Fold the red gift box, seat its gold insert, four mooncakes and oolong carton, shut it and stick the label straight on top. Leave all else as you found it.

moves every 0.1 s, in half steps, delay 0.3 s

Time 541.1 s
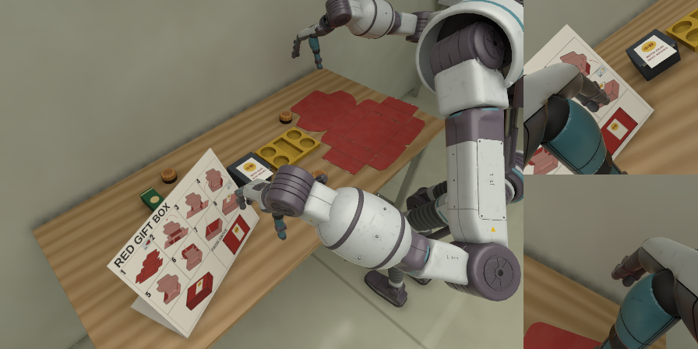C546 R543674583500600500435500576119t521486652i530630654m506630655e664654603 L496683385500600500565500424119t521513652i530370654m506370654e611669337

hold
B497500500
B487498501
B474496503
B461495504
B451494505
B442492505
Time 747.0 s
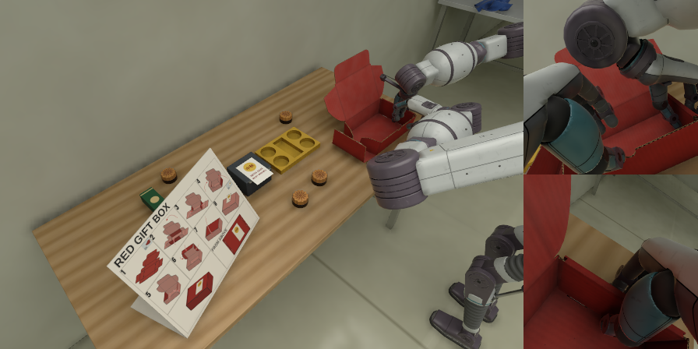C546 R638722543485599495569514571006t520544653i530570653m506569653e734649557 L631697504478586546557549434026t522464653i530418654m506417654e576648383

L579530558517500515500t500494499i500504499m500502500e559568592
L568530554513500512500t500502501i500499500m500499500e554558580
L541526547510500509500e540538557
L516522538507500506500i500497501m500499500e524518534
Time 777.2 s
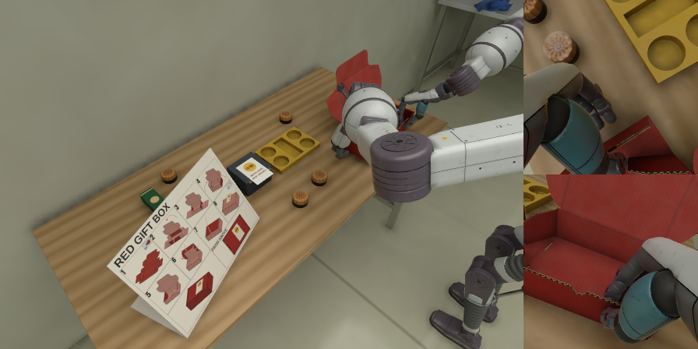C546 R638714520481597482429498570000t522551651i530568653m507569653e759621570 L576713491538581546561441554041t522471652i530411654m506408654e568623371

L506510510490500506500t500503500i500498500m500500501
L507502512492500506500t499513502i500490502m500494501
L507502510492498506500t500508501i500495501m500499500
L509502511492498506500t500507501i500495501m500497500
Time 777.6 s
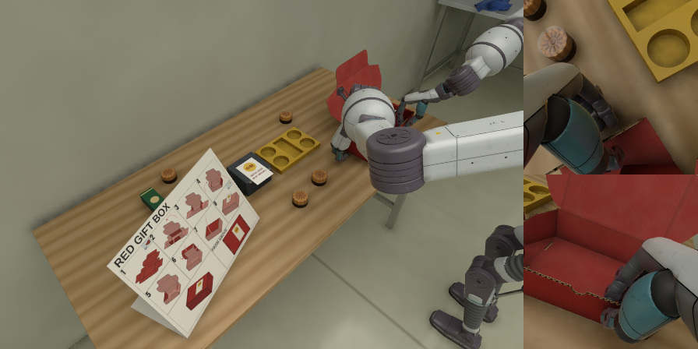C546 R638714520481597482429499570000t522551651i530568653m507569653e759621570 L576720493533586540562448559029t522464652i529417653m506412654e568626380

L509502511492500506500t500502500i500499500m500501500
L507504510492500506500t500505500i500496500m500496500
L507504510492500506500t500501500i500499500m500499500
L509502513494500507500t500504500i500497500m500496500
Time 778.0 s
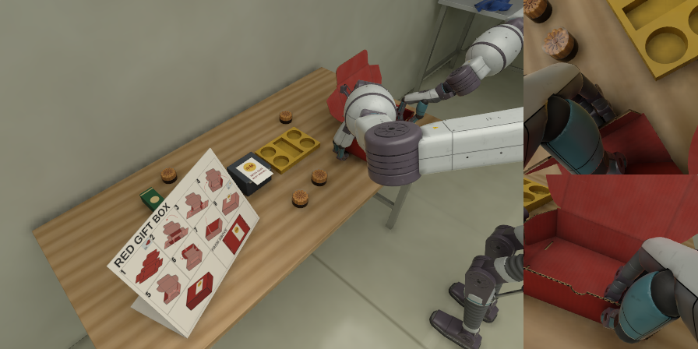C546 R638714520481597483429498570000t522551651i530568653m507569653e759621570 L578720495529589535563454562046t521475653i530409655m506408654e568626386

L507502510495500505500t500507500i500494500m500494500
L506502508495500503500t500509500i500492500m500492500
Lt500508500
Lt500506500i500496500
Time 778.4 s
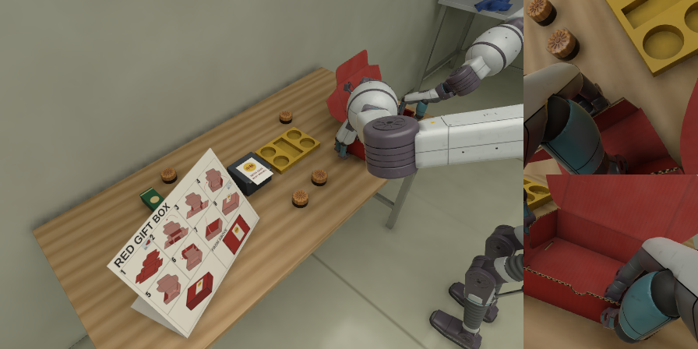C546 R638714520481597482429499570000t522551651i530568653m507569653e759621570 L579720496526591532565460564050t521477653i530406655m506406654e569626390

hold
Lt501503500
Li500497500
L498504501t501501500
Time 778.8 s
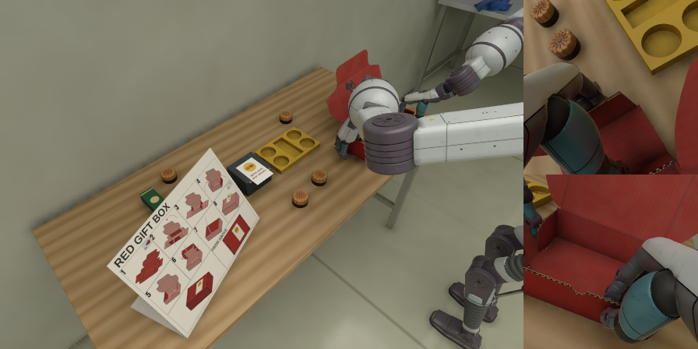C546 R638714520481597482429499570000t522551651i530568653m507569653e759621570 L580720497524592530566462565067t521486653i530400655m506398654e569627392

L498506501
Lt500499500
Lt500498500i501497500
hold
Li501496500
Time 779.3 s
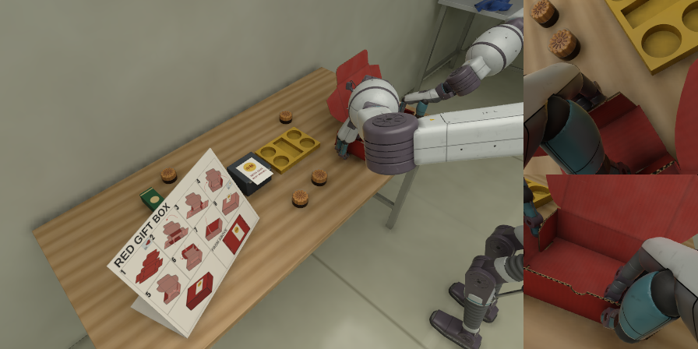C546 R638714520481597482429498570000t522551651i530568653m507569653e759621570 L580720497524592530566462565069t522488653i529399655m506398654e569627392

hold
hold
L500504506503500497500t499499500i500499500
L502504507t500493500i500504500m500502500e498496499
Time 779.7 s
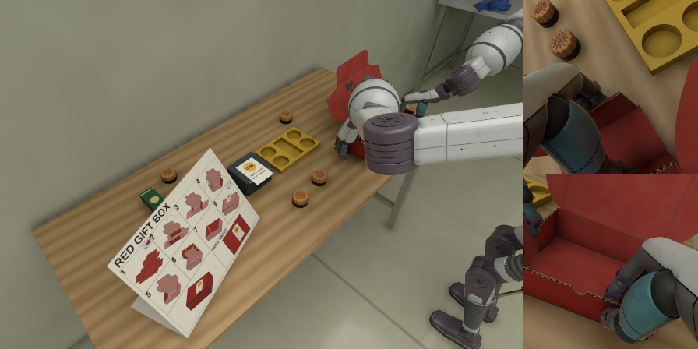C546 R638714520481597482429498570000t522551651i530568653m507569653e759621570 L580720497524592529566462565067t522486653i530399655m506398654e569627392

L504502507t501483498i500512499m500506499
L506500508498500501500t501479498i500515499m500508499
L506494508492500506500t502473495i499519497m500511498
L509490507489500511500t501478494i499517496m500509498
L509488507489500511500t501484496i500516497m500511499
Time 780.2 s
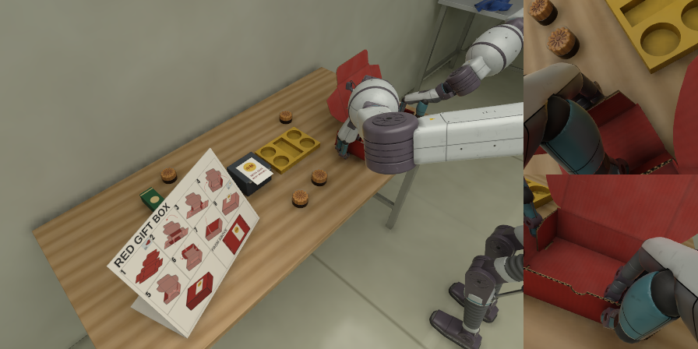C546 R638714520481597482429498570000t522551651i530568653m507569653e759621570 L581720498525592531565461565056t522479653i530403654m506401654e569626392

L506488508489500509500t500495499i500509499
L506490508490500507500t499505502i500504500m500503500
L507492506492500508500t498516505i500496501m500496501
L505496504t498522505i500491502m500493502
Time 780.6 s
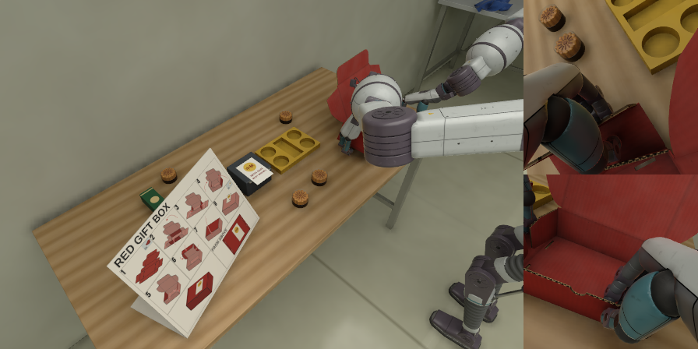C546 R638714520481597482429499570000t522551651i530567653m507569652e759621570 L582718498518595524567470567011t524449647i530420652m506415652e569625399

Lt499520504i500491502
Lt499515502i500493501
Lt500509501
hold
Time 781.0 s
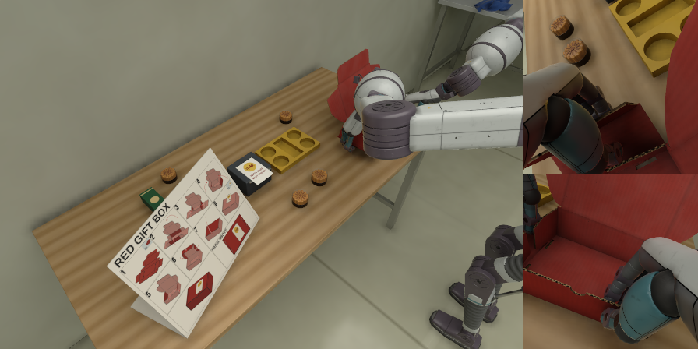C546 R638714520481597482429499570000t522551651i530567653m507569652e759621570 L583716499514597520569476569029t522463652i530415654m506413653e570624402

Li500501500
Lt500501500i500502500m500501500
L498500501t500503500
L498498499509500490500t500501500m501500500
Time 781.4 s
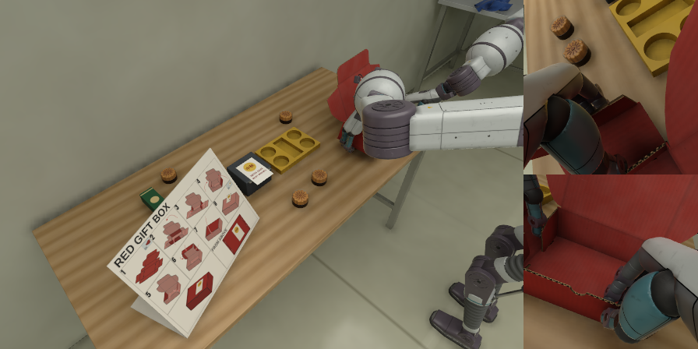C546 R638714520481597482429499570000t522551651i530568653m507569652e759621570 L583716499514597520569476569048t521478654i530408655m506410654e570624402

L497494497522502481500t500499500i500499500m500499500e490496439
L496492493530502475500i500498500m500497500
L498490491532502476500t500498500
L500492492527502477500t500501499i500497499m500496499
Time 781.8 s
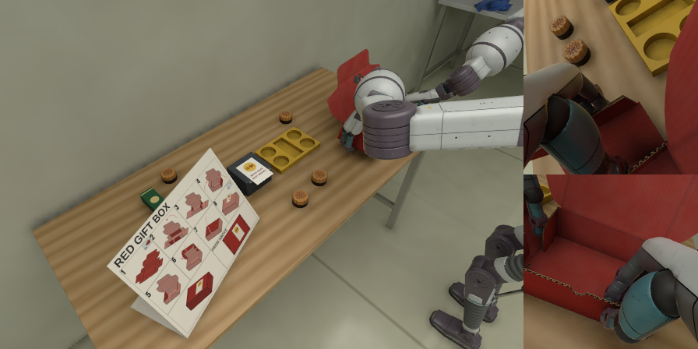C546 R638714520481597482429499570000t522551651i530568653m507569652e759621570 L583716499516596522568473568050t521479654i530409655m506409655e570624400

L499492496525502478500t500500499i500499499m500499499
L501494498519500483500t500504500i500497499m500496499
L501494498515500490500t500503501m500498500
L503494497510498493500t500506500i500496500m500495500
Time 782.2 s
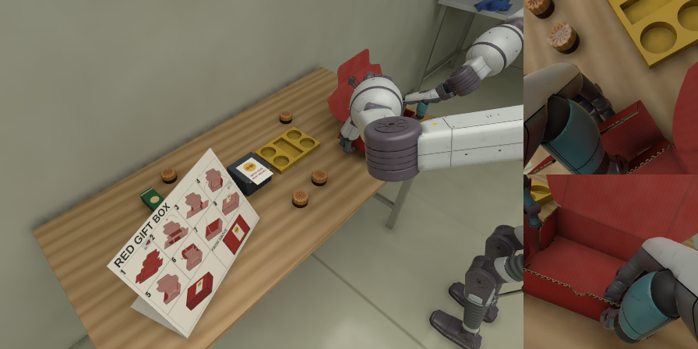C546 R638714520481597482429499570000t522551651i530567653m507569652e759621570 L584714498532586540563449559051t521477653i530405655m506405655e568625384

L504496499507498496500t500502500i500498500m500498500
L504496499505498495500t500505500i500496500m499495500
L504496499505498497500t500502500i500499500m499497500
L504496499505498497500t500505500i499496500m500495500
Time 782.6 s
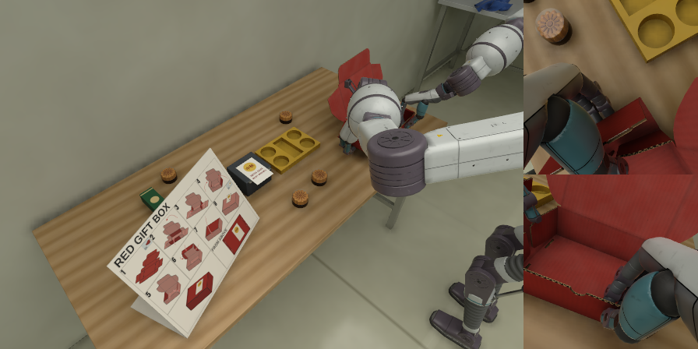C546 R638714520481597482429499570000t522551651i530567653m507569652e759621570 L585711498539577550557437553062t521482653i530399654m506399654e568626375

L504496499505498497500t500503500i499499500m500498500
L504498499505498495500t500505500i499496500m500495500
L504498499505500495500t500503500i500499500m500498500e499494489
L506496500505500495500t500505500i500497500m500495500
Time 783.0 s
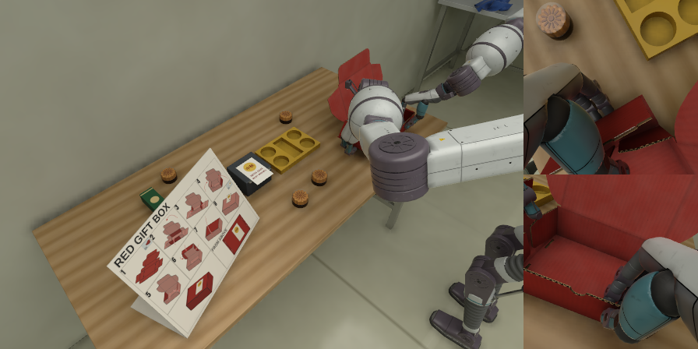C546 R638714520481597482429499570000t522551651i530567653m507569652e759621570 L586710498540575553556434551070t521485653i530394654m505395654e568626373

L506492500505498495500i500499500m500497500
L507492498506498493500t500506500i500497500m500495500
L509490496509500490500t500503500m500498500
L511488497510500488500t500505500i500497501m501495500
